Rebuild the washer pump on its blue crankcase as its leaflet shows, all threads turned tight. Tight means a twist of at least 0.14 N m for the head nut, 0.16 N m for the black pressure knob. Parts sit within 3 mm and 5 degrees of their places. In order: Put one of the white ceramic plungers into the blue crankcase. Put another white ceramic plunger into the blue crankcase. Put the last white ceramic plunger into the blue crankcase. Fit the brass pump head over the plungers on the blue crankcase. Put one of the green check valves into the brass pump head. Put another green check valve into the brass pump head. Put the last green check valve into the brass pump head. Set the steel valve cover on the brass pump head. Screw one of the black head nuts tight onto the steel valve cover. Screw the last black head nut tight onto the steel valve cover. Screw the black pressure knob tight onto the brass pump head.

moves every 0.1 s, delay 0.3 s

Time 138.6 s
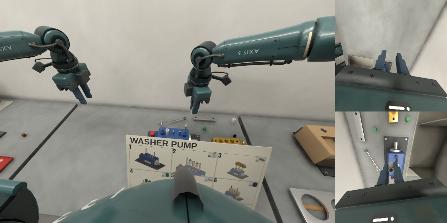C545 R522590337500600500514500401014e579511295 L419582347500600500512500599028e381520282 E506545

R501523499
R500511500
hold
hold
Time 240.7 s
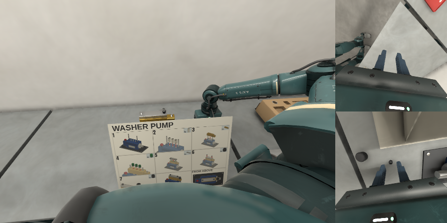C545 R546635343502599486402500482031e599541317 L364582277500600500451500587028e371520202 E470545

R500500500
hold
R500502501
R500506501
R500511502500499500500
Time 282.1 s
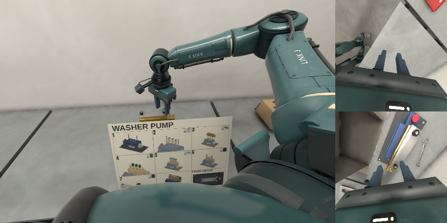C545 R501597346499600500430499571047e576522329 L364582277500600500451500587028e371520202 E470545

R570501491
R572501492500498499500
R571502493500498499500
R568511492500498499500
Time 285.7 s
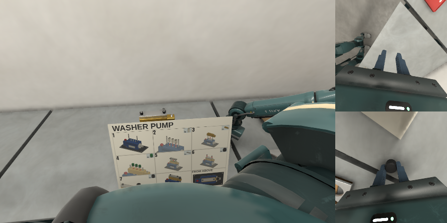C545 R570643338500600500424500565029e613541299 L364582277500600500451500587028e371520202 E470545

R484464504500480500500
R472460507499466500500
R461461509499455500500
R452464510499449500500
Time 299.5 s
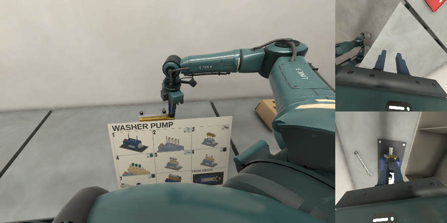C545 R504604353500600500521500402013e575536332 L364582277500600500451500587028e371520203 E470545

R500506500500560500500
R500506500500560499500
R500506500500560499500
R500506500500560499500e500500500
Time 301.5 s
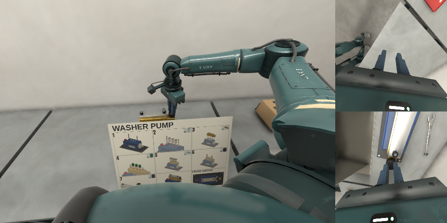C545 R504604353500600500430500571014e575535332 L364582277500600500451500587028e371520202 E470545

R500500500499441500500
R500500500500440500500
R500500500500440500500e500499500
R500500500499441500500
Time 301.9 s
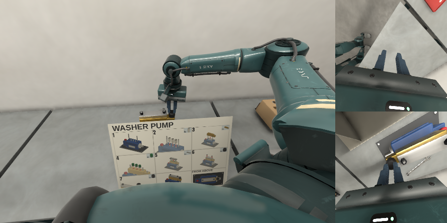C545 R504604353500600500400500493014e575536332 L364582277500600500451500587028e371520202 E470545

R500500501499441501500
R500501500500441501500
R500501500500441500500e500498500 Le500501500
R500500500500441500500
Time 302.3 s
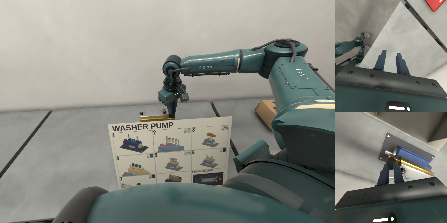C545 R504604353500600500432500427014e575536332 L364582277500600500451500587028e371520202 E470545

R500499500499441500500
R500500500499441500500
R500501500500441500500e500499500
R500501500500441500500
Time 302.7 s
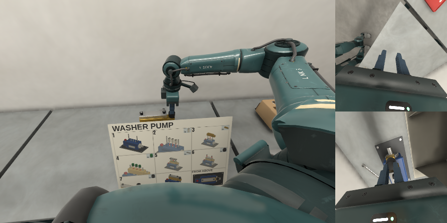C545 R504604353500600500511500401014e575536332 L364582277500600500451500587028e371520202 E470545

R500500500499441500500
R500500500499441500500
R500500500499441501500e500498500 Le500501500
R500500500500441500500
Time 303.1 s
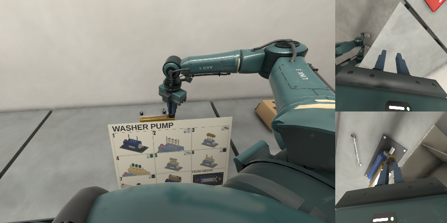C545 R504605353500600500588500453014e575536332 L364582277500600500451500587028e371520202 E470545

R500499500500441500500
R500500500499440500500
R500500500499444500500
R500500500500465500500
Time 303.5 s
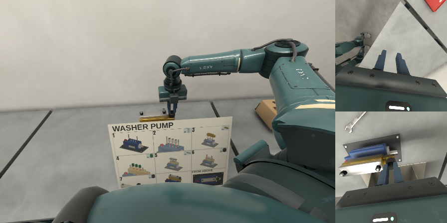C545 R504605353500600500597500525014e575536332 L364582277500600500451500587028e371520202 E470545

R500500500500487500500
R500500500500498500500
hold
R500501500
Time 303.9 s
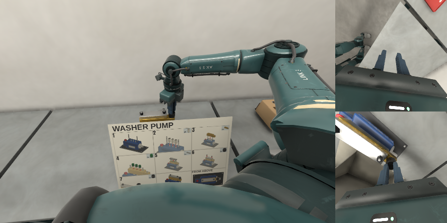C545 R504604353500600500555500583014e575537332 L364582277500600500451500587028e371520202 E470545

R500503500
R500506500500504500500
R500505500500524500500e499499500
R500506500500545500500e500498500
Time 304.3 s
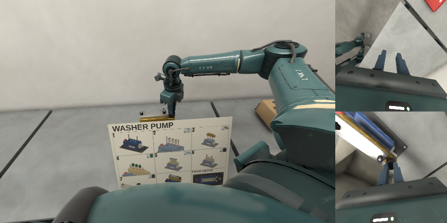C545 R504605353500600500554500584014e575537332 L364582277500600500451500587028e371520202 E470545

R500506500500557500500
R500506500500560500500
R500506500500560499500
R500506500500560499500
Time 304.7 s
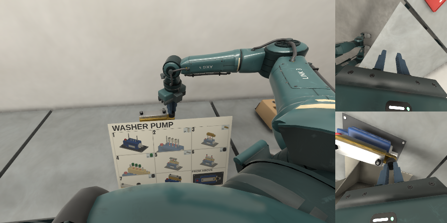C545 R504605353499600500589500545014e575536332 L364582277500600500451500587028e371520203 E470545

R500506500500560500500e500501500
R500506500500560500500e500499500
R500506500500560500500e500500500
R500506500500560500500e500502500
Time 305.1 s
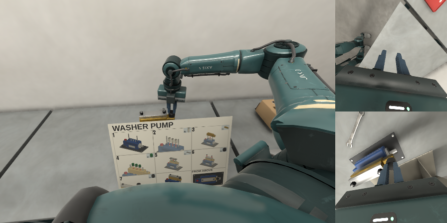C545 R504605353500600501592500462013e575536332 L364582277500600500451500587028e371520203 E470545

R500506500500560500500e500501500
R500506500500560500500
R500506500500560499500
R500506500500560500500
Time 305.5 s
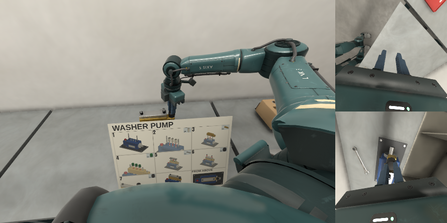C545 R504604353500600500532501405013e575536332 L364582277500600500451500587028e371520203 E470545

R500506500500560500500
R500506500500560500500e500501500
R500506500500560499500e497498501
R500506500500560499500
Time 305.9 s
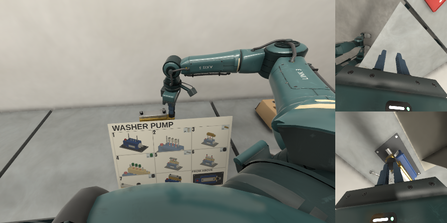C545 R504605353500600500458500409013e575536332 L364582277500600500451500587028e371520203 E470545

R500506500500560500500
R500506500500560500500
R500506500500560499500
R500506500500560499500
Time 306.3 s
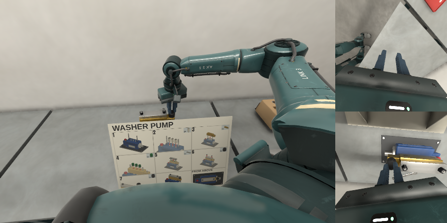C545 R504605353500600500402500482013e575536332 L364582277500600500451500587028e371520203 E470545

R500506500500560499500e497500501
R500506500500560500500e497500501
R500506500500560500500e500501500
R500505500500557500500e500502500
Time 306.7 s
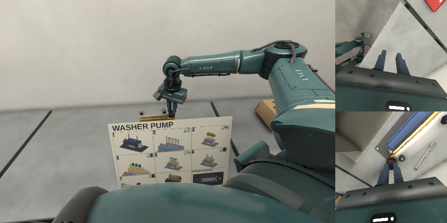C545 R504605353500600500422500563013e575537332 L364582277500600500451500587028e371520203 E470545

R500502500500537499500e500499500
R500499500500511499500
R500499500499479500500
R500499500499455500500
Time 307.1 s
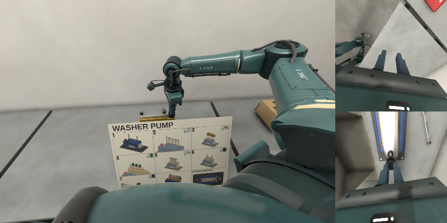C545 R504605353500600500484500599013e575536332 L364582277500600500451500587028e371520203 E470545

R500500500500443500500
R500500500500441501500
R500500500499441500500e500499500
R500500501500441500500
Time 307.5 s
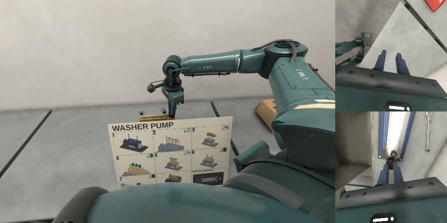C545 R504604353500600500437500578014e575536332 L364582277500600500451500587028e371520202 E470545

R500500501500441500500
R500500500499441500500e500498500 Le500501500
R500500500499441500500
R500500500500441501500
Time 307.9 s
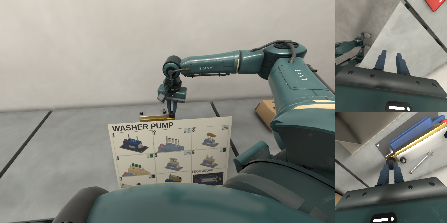C545 R504605353500600500401500514014e575537332 L364582277500600500451500587028e371520202 E470545

R500500500500441501500
R500500500500440500500
R500500500500440500500e499497500
R500500500499441500500
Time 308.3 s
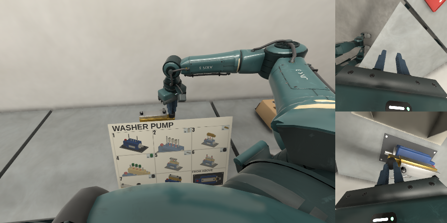C545 R504605353500600500424500435014e575536332 L364582277500600500451500587028e371520202 E470545

R500500500499441500500
R500500500499441500500
R500500500500441500500
R500500500500441500500e499497500
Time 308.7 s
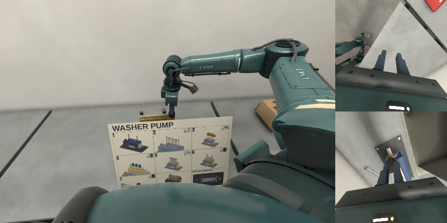C545 R504604353500600500511500401014e575536332 L364582277500600500451500587028e371520202 E470545

R500500500499441500500
R500500500499441500500
R500500500499441501500
R500500500500441501500
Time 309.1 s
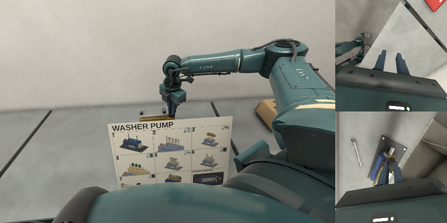C545 R504604353500600500576500435014e575536332 L364582277500600500451500587028e371520202 E470545

R500500500500441500500e500498500
R500501499500441500500
R500500500499441500500
R500501500499444500500
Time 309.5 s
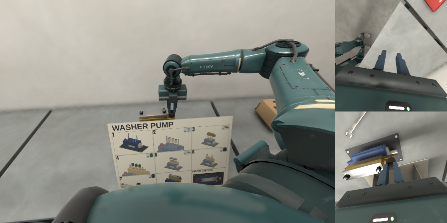C545 R504604353500600500597500525014e575536331 L364582277500600500451500587028e371520202 E470545

R500503500500464500500
R500506500500490500500
R500505500500523500500
R500506500500548500500e499500500
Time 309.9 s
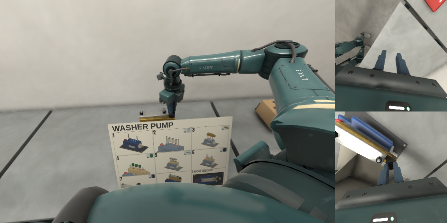C545 R504605353500600500558500582014e575537332 L364582277500600500451500587028e371520202 E470545

R500506500500560499500e500497500
R500506500500562499500
R500506500500563500500
R500506500500563500500
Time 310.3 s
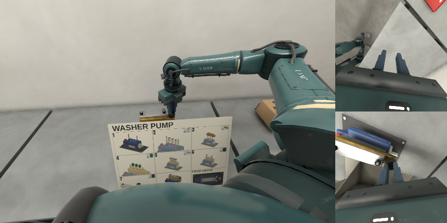C545 R504605353499600500585500553014e575537332 L364582277500600500451500587028e371520203 E470545

R500506500500563500500
R500506500500563499500e500501500
R500506500500563499500e500498500
R500505500500559500500
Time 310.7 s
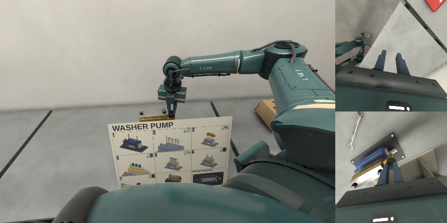C545 R504605353500600500590501457013e575537332 L364582277500600500451500587028e371520203 E470545

R500502500500538500500
R501499501500516500500
hold
hold
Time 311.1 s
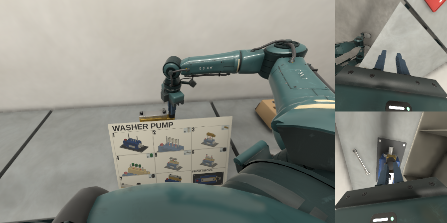C545 R504605353499600500540500408013e575536332 L364582277500600500451500587028e371520203 E470545

hold
hold
R500500500500500500524
hold
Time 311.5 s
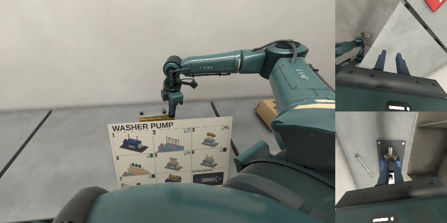C545 R504605353500600500534500406014e575536332 L364582277500600500451500587028e371520202 E470545

hold
hold
hold
hold
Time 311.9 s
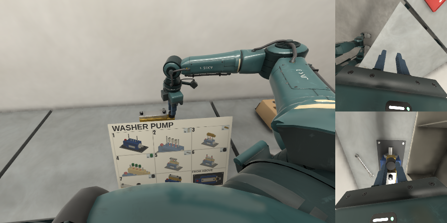C545 R504605353500600500534500406033e575536331 L364582277500600500451500587028e371520202 E470545

hold
R500503500
R500507500
R500509500
R500508500
R500505500
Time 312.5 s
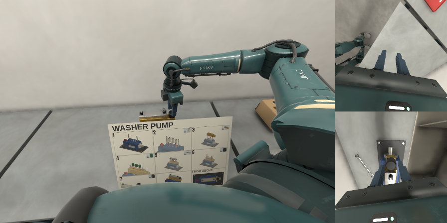C545 R504605353500600500534500406038e575536331 L364582277500600500451500587028e371520202 E470545

hold
hold
hold
R499500500500500500484
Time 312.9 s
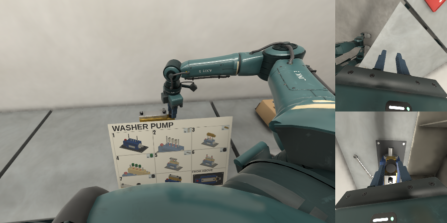C545 R504608353500600500534500406038e575538332 L364582277500600500451500587028e371520202 E470545

hold
R500500500
hold
R500500500500508500500
R500500500500523500500
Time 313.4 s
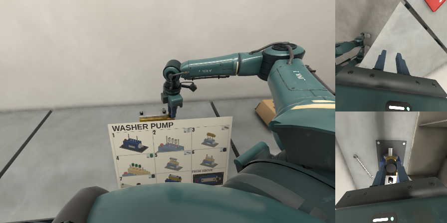C545 R504608353500600500534500406029e575538332 L364582277500600500451500587028e371520202 E470545

R500500500500535500490
R500500500500539500500
R500500500500531499500
R500500500500517500500
